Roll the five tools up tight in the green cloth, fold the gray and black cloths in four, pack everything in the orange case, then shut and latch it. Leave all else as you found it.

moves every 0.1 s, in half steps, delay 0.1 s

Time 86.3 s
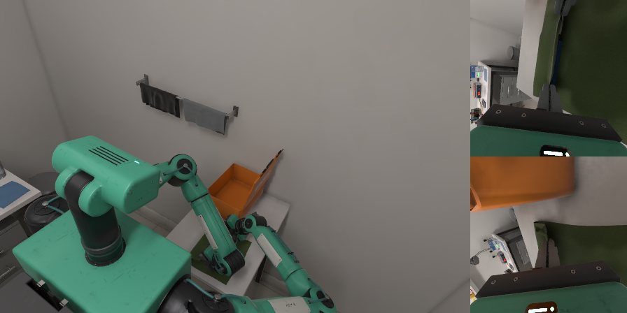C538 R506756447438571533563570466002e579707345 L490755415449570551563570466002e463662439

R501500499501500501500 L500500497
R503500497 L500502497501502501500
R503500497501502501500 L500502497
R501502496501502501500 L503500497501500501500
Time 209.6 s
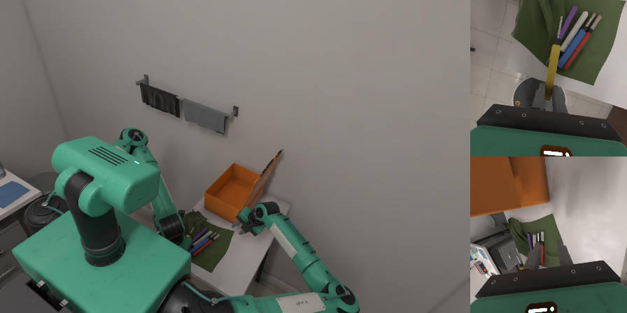C538 R524741439456587524576550459033e588690342 L467744410506598520595500469015e412660470

R494500500499500499500 L494498500499502499500
R476504502494502492500 L480498509497504497500
R453508508490504482496 L464496523497506494500
R442508514487504479500 L454494531498508493500e417482515
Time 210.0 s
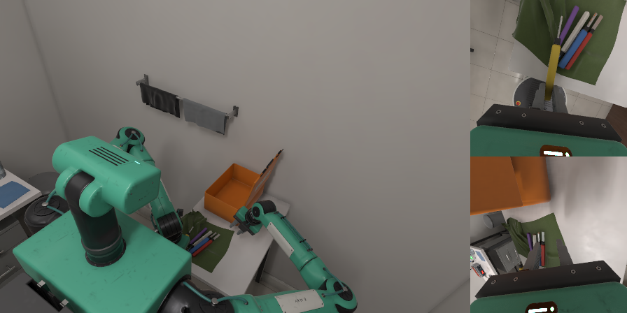C538 R520742439460589522577546456033e587690345 L465744412508598518594499467015e409660470

R439508514487506479500 L454494531497508492500e417482506
R445510511487506479497 L460496528497506492500
R446512510487506479500 L460494528498506493500
R449514510490504482500 L458494529498506493500
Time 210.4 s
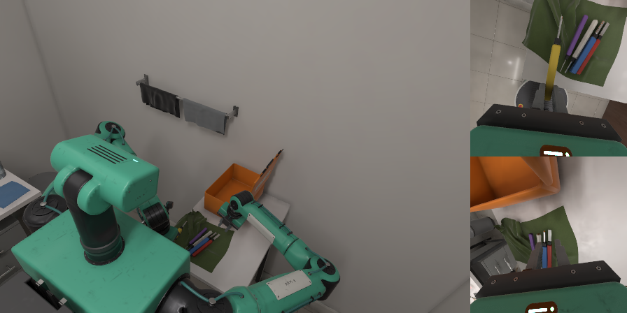C538 R508744442475596513582528449026e580689361 L455743419515598516592492462015e390657472

R451516508491504486500e460496559 L460494531496506493500
R453518505493506487500 L461496532496506493500
R453516505493504487497 L461496532497506494500
R455516507491504486500 L462496531498506493500
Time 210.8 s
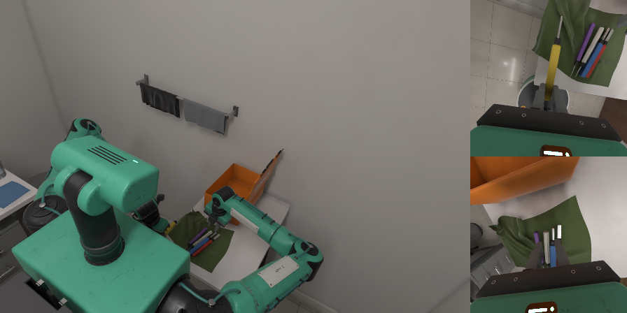C538 R497748444487599507582515445023e571688374 L446742426521597512589486457015e368654470

R455518507493504485500 L462496531497504492500e400506465
R455518507494504486500 L461496532496504493500e393516459
R456516505494504489500 L465496530497504494500e404518458
R475510501496504493500 L479496516498504496500
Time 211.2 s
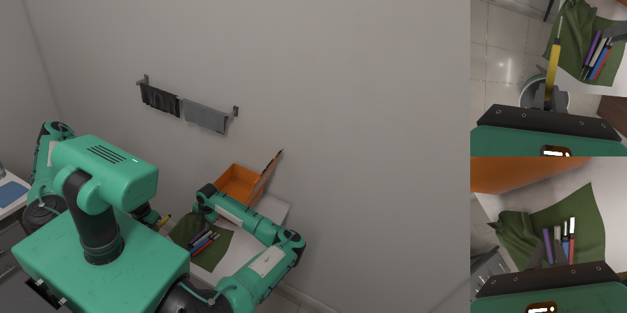C538 R487753447498600502581503442023e560689385 L437741434527596509587480454015e345655463

hold
R506498497500500500500 L504498498
R503498497
L500498497
